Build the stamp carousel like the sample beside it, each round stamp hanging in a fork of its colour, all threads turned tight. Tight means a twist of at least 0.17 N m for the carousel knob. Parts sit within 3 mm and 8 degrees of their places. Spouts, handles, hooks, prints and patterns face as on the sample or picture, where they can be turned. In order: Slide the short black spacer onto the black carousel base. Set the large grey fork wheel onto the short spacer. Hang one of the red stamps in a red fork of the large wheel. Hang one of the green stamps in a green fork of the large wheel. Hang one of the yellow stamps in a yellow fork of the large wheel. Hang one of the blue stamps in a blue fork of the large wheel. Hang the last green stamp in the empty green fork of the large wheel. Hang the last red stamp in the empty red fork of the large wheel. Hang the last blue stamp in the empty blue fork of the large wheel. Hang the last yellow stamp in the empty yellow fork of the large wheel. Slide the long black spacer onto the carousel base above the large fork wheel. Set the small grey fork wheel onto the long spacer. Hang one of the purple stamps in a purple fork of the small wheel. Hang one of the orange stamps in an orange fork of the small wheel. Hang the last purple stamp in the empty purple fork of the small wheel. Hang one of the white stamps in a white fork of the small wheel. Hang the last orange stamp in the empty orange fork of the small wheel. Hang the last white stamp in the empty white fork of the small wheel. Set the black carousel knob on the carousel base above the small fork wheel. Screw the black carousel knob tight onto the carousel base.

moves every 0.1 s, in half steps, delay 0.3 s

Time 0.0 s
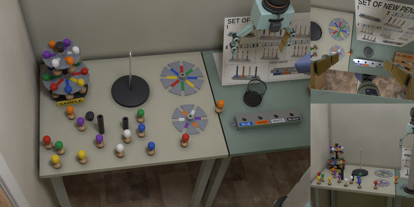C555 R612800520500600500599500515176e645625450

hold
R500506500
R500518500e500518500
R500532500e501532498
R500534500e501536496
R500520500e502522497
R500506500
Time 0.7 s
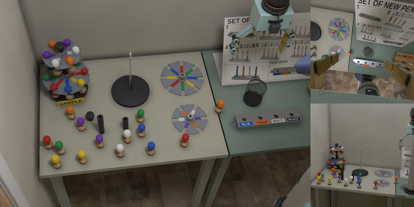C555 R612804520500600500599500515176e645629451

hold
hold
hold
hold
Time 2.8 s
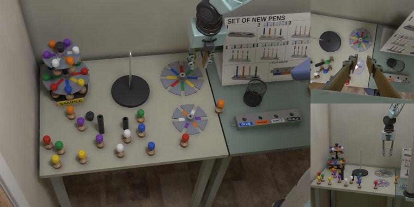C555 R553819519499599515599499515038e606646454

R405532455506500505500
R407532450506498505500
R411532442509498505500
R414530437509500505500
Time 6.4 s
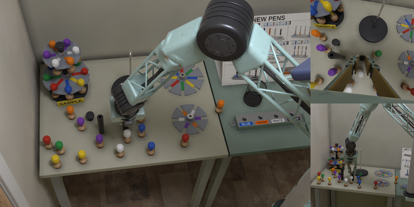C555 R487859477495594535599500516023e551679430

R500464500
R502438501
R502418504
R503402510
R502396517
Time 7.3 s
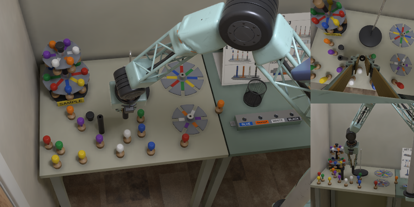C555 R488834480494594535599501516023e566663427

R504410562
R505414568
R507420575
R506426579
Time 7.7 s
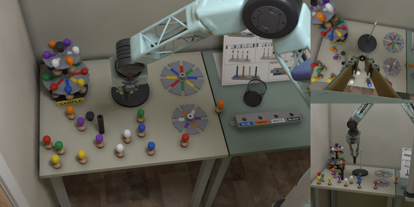C555 R489816488494594534599500516023e575656429

R508430583
R509436586
R507442582
R506450573
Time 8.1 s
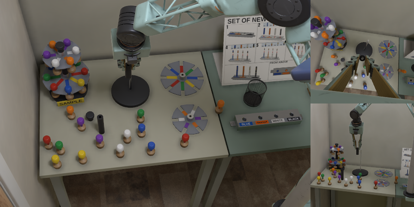C555 R490798503494594534599500516023e583652433

R505464552
R504476534
R502488517
R501494508
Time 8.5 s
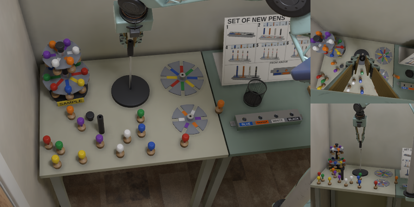C555 R492785521495594534599500516023e587651441

hold
hold
hold
R496514502
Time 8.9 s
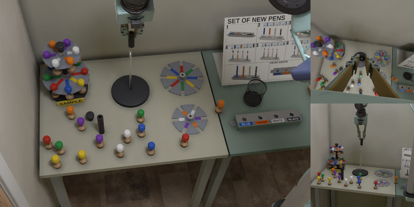C555 R492783524495594535599500516023e588651441

R493528502
R493538502
R497534500
R498526499
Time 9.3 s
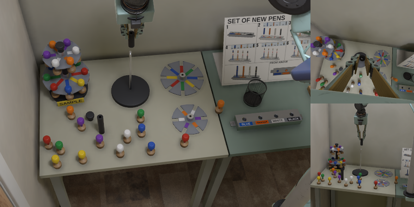C555 R492783524495594535599500516023e588651441

R500520500
R501518498
R500516500
hold
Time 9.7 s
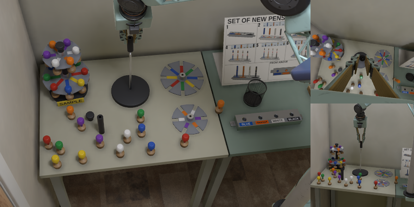C555 R491790524495594535599500516023e585654443

hold
hold
hold
R500520500
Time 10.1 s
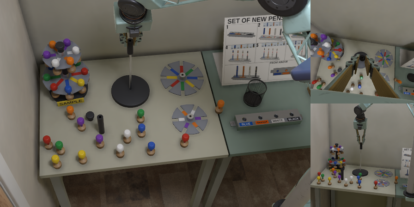C555 R491793524495594535599500515023e584655443

R500542500
R500566500
R500574500
R500578500
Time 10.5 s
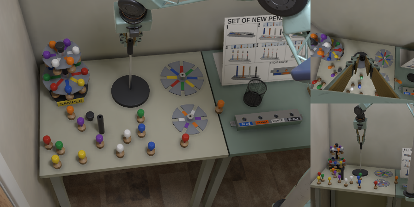C555 R491794524495594535599500516023e583655444

R500582500
R500580500
R501582498
R500582500
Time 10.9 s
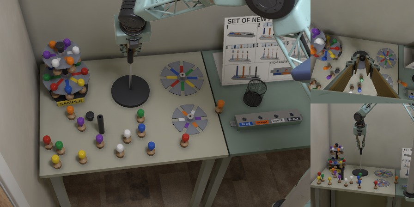C555 R491809524495594535599500515023e578660447

R500580500
R500582500
R500582500500500500508
R500578500
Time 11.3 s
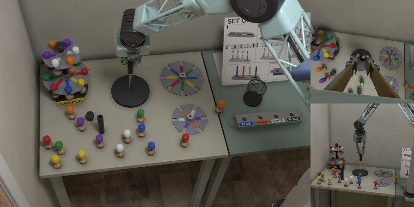C555 R491826524495594535599499515023e571668451

R500572500
R501558498
R500542500
R501528498
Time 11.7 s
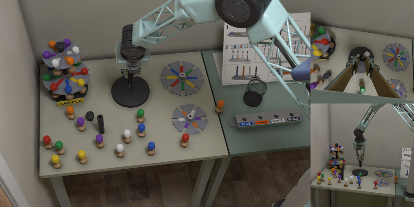C555 R491845524495594535599500515022e563679456

R500520500
R500510500
hold
hold
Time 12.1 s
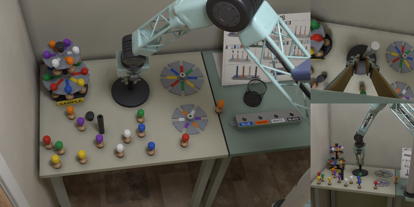C555 R491854524495594535599500516022e560683457

R500504500500500500515
hold
hold
hold
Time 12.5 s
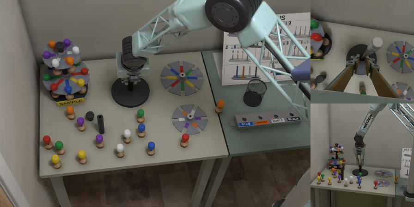C555 R491854524495593535599500515022e560683457

hold
hold
R500492500
R500474500
R500448500
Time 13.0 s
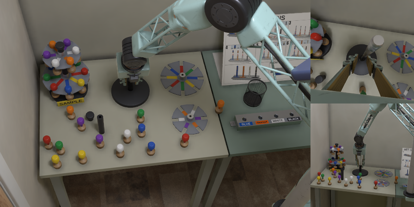C555 R491854524495593535599500515038e560683457

R500424500
R501408498
R500396500
R500390500
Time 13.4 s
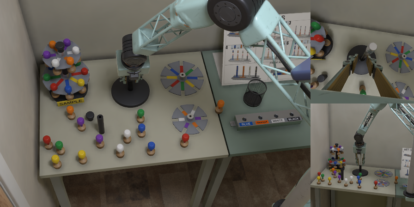C555 R491849524494593536599500516038e562680456

R500388500498500499500
R500394500
R499402502
R499420502498502499500
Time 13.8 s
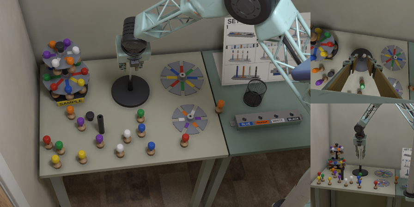C555 R491828524494593536599500516038e570668451

R502442501498504499500
R513464506497508498503
R532484515496514499500
R554502525493518499500
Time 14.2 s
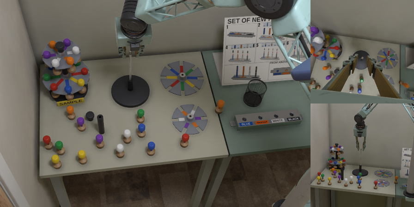C555 R491807524494594535599501515038e580659446

R575516531490522500500
R587524535488526498500
R594530539488528498500
R594532539490526500500
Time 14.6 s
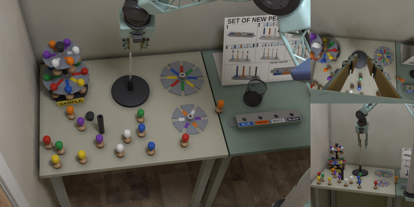C555 R499804527498595531600501505041e584657450

R594536539490526500500
R591542536490526500500
R587552535487528500500
R581562533489528501500
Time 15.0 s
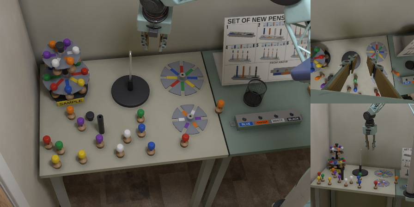C555 R518810535502597524599501486041e591656458

R573572530489530501500
R564582525488530503500
R553588524489530504500
R541596519491530505500
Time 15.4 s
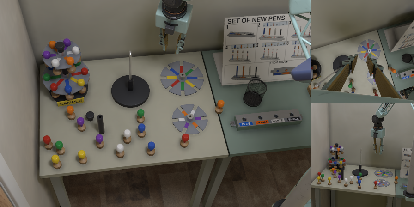C555 R536822543504599515594501467041e595660470

R528602512491528505500
R521600509493526505500
R513592506493524505500
R506576502496518505500
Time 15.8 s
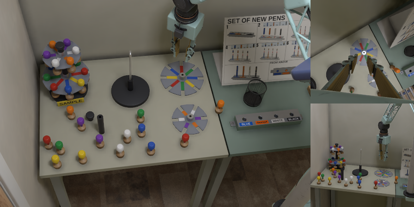C555 R545838546504600507586500449041e595667480

R503554502496512505500
R500530500499508504500
R500512500
hold
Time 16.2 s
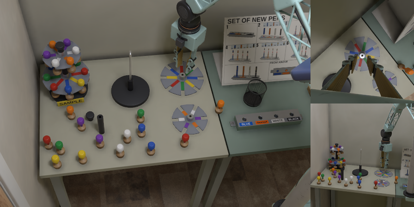C555 R549857548502600501576499435041e593679491

hold
hold
R502510501
R503522500
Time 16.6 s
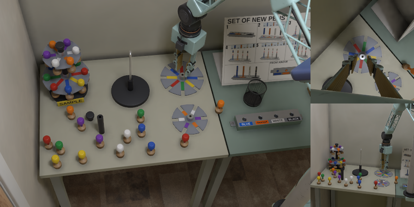C555 R548861548500600500574500433041e592681493

R503536500
R500540500
R500536500
R500526500
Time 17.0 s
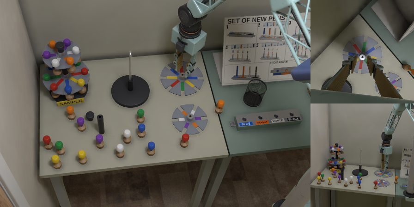C555 R549863548500600500574500433041e592683494

R500510500
R500504500500500500500
hold
R500500500500500500482
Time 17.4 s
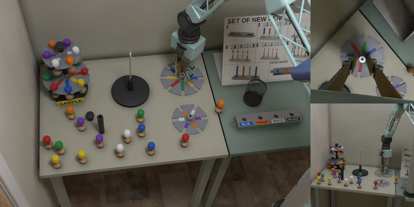C555 R549871548500600500574500433041e589688497

hold
hold
hold
hold
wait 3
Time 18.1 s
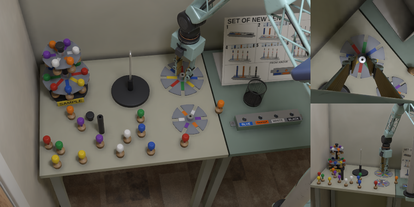C555 R549871548500600500574500433041e589688497

hold
hold
R500492500500498500494
R500478500
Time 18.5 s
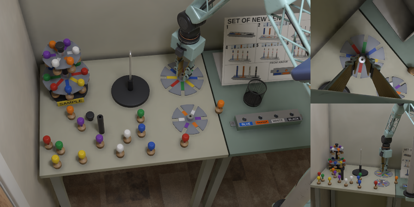C555 R549871548500600500574500433027e589688497

R500458500500492500500
R500438500500482500500
R500420500500472500500
R500406500500468500500
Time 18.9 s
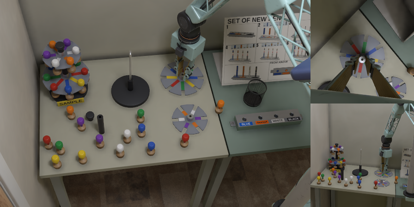C555 R549870548500600500575500433026e590687496

R500400500500464500500
R497400500500462500500
R494406498498462499500
R490408497500464500500
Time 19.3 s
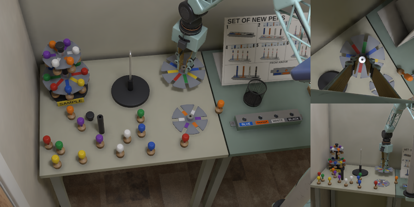C555 R549852548500600500587500450026e596674488

R482412496500464500500
R476416491500464500500
R469422488500462500500
R462428487500462500500
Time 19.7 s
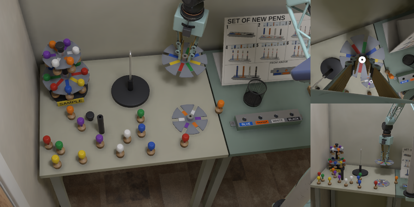C555 R548836547500600500596500473026e600667483

R458432485500462500500
R451438484500464500500
R445442479502464501500
R439446477500464503500
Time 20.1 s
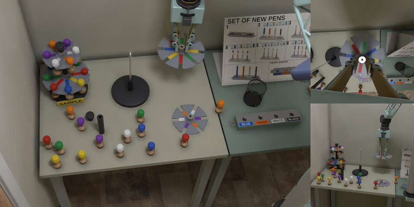C555 R541818545500600500600500504026e601660474

R433452475499462502500
R427456473499462502500
R418462471500464500500
R417466470502464501500
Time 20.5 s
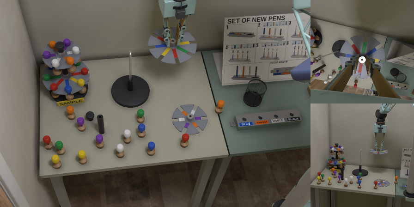C555 R531808541501600500596499527026e598658470

R417470470500462503500
R421472471500462503500
R423476472499464504500
R426484472500464503500
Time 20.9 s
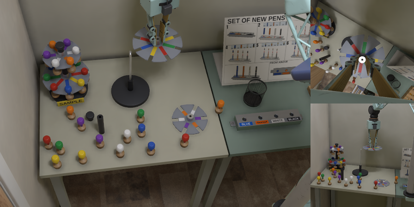C555 R515801535502600500585499552026e591661465

R436492478500464503500
R449502480500468503500
R466512488500474503500
R482518494500482503500
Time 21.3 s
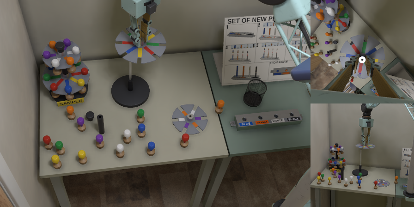C555 R497796529501600500566499575026e581666462

R492514497499488502500
hold
hold
hold
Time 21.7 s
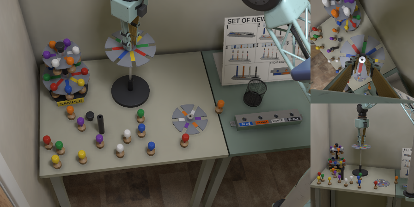C555 R491800527500600500552499586026e578669462

hold
R502504501
R502510501
R500514500
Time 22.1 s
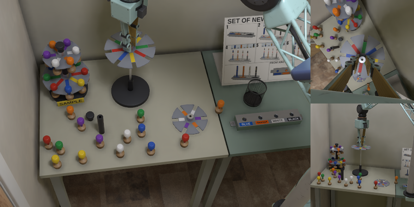C555 R490800526500600500550500586026e578669462

R501512498
R501510498
R500510500
hold
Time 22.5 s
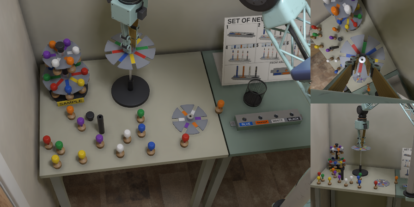C555 R491803527500600500550500586026e577670463

hold
hold
hold
hold
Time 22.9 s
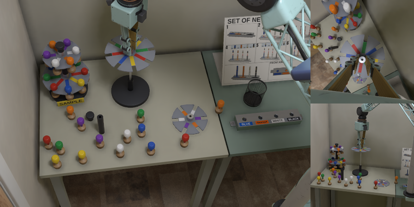C555 R491805527500600500550500586026e576670463

R500516500
R500536500
R500562500
R501574498
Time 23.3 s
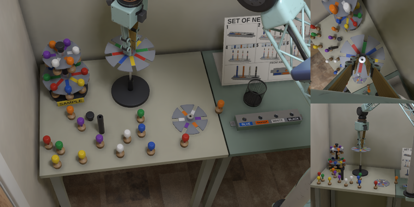C555 R491805527500600500550500586026e576670463

R500580500
R500576500
R500574500
R500576500
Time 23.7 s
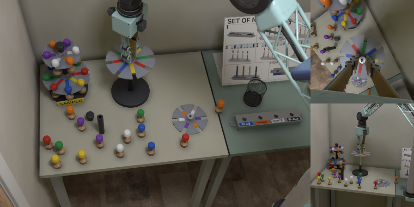C555 R491821527500600500550500586026e572676466

R501574498
R500570500
R500552500
R500536500
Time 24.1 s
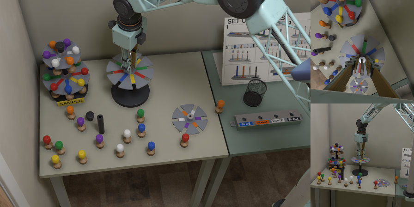C555 R491838527500600500550500586026e567684470

R501522498
R501516498
hold
R500500500
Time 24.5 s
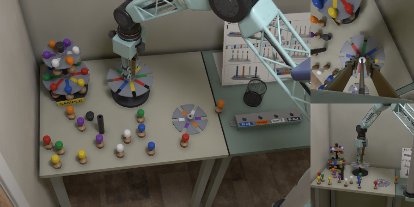C555 R491848527500600500550500586026e564689472

hold
hold
R500504500500500500513
hold
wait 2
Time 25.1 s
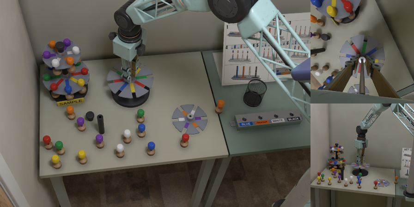C555 R490849527500600500550500586026e564690472

hold
hold
R500490500
R500474500
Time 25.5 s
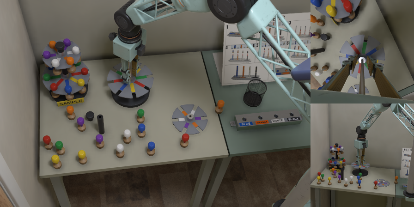C555 R490849527500600500550500586040e564690472

R500448500
R501424498
R501406498
R500394500
